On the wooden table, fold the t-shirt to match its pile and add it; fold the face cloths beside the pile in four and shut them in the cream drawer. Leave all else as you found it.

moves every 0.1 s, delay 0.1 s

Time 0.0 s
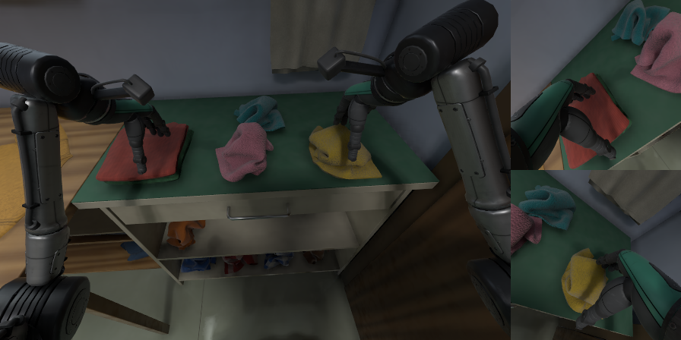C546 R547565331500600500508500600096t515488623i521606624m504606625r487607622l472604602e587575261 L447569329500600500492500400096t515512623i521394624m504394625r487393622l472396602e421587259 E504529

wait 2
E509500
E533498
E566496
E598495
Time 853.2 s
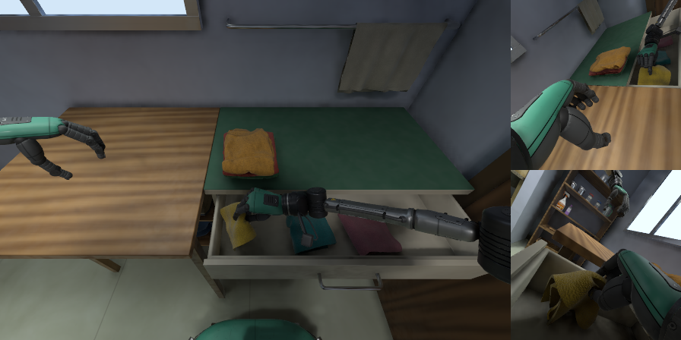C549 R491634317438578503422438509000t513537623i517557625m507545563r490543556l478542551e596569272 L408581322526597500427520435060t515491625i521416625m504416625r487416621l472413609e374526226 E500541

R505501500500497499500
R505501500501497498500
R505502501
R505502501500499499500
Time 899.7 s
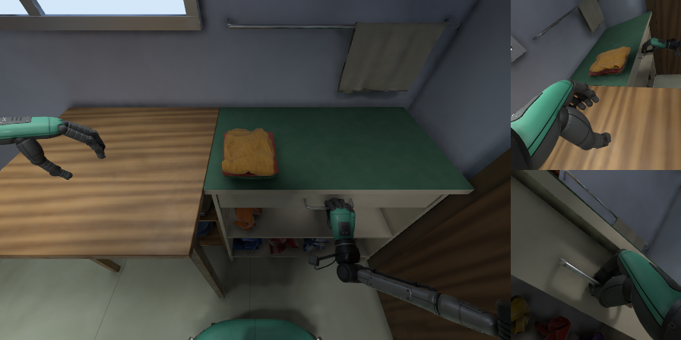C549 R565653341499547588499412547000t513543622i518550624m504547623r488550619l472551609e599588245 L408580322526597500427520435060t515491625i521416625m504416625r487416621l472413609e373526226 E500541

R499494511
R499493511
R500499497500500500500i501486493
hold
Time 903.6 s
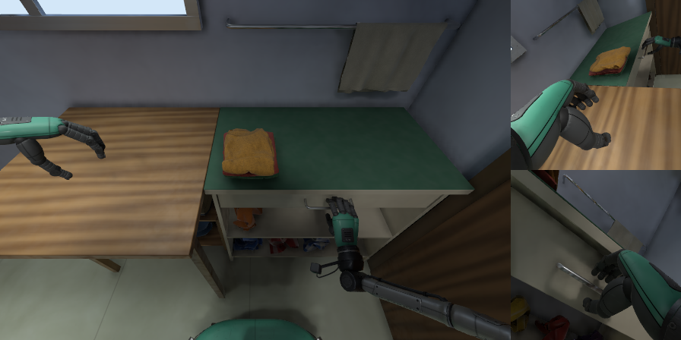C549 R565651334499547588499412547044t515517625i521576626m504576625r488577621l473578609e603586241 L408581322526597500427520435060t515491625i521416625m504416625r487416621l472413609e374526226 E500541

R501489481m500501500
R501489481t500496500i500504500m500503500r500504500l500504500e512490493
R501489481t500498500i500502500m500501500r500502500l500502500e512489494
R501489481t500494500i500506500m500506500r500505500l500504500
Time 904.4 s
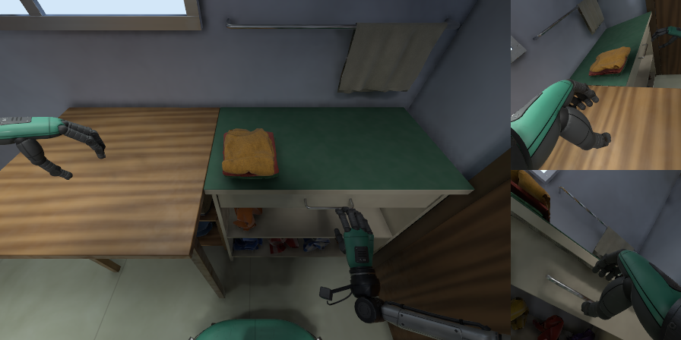C549 R565642318499547588499412547056t515511625i522583626m504583626r488583621l473585609e614578233 L408581322526597500427520435060t515491625i521416625m504416625r487416621l472413609e374526226 E500541

R502488482t500497500i500503500m500503500r500504500l500502499
R502491486t500494500i500506500m500506500r500506500l499507498
R501494490
R501496495
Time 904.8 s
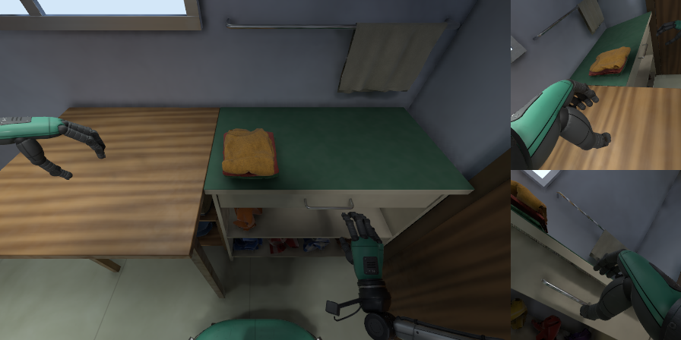C549 R566637310499547588499412547069t515505625i521589626m504589626r487590622l473589609e617573230 L408581322526597500427520435060t515491625i521416625m504416625r487416621l472413609e374526226 E500541

hold
hold
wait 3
R499499500
hold
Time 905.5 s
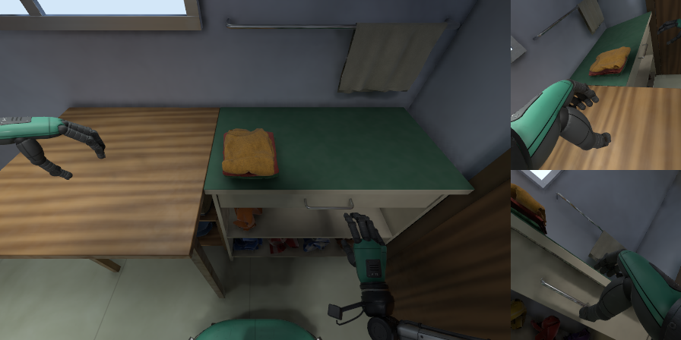C549 R567636309499547588499412547075t515502625i521592626m504592626r487592622l472593608e618573230 L408581322526597500427520435060t515491625i521416625m504416625r487416621l472413609e374526226 E500541

R500499500
hold
hold
hold
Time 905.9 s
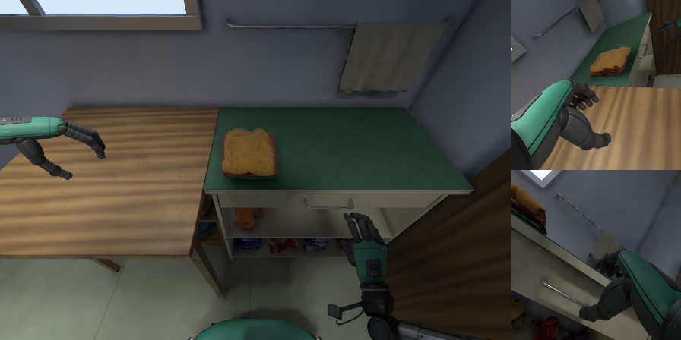C549 R566635309499547588499412547075t515502625i521592626m504592626r487592622l472593608e618573230 L408581322526597500427520435060t515491625i521416625m504416625r487416621l472413609e374526226 E500541

hold
hold
hold
hold
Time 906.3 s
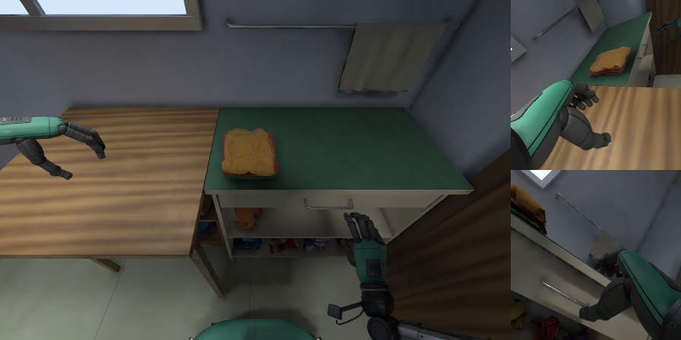C549 R566635309499547588499412547075t515502625i521592626m504592626r487592622l472593608e618573230 L408581322526597500427520435060t515491625i521416625m504416625r487416621l472413609e374526226 E500541

done
